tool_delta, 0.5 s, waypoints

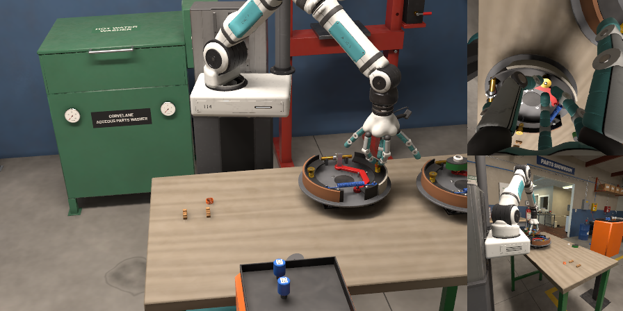R 396 887 1574, 0 100 0, -43 0 -90, 21, tips 0 -18 147, 106 -34 135, 11 15 146, -11 15 146, -105 -34 136. Base. Camera 1006, -2 48 88, 100 4 0

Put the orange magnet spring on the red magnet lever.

R355581479500499531512t500494500i507498494m504506500r497504500l491497492
